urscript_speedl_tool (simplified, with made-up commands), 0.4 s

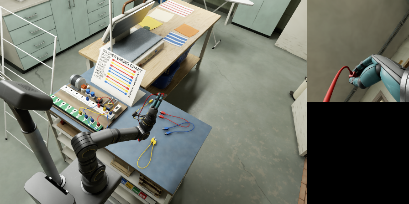R 117 732 716, 39 -53 75, 4 -81 -59, 13, tips 14 24 104, 18 48 106, 4 50 104. Base. Camera 2156, 9 73 68, 99 -12 0

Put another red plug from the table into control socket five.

speedl(in_tool([-0.006, -0.001, 0.002, 0.00, 0.00, 0.00]), a=5)
rq_move(255)
set_thumb([0.000, 0.000, 0.000])
set_index([0.000, 0.000, 0.000])
set_middle([0.000, 0.000, 0.000])
set_base([-0.034, 0.060, 0.000])
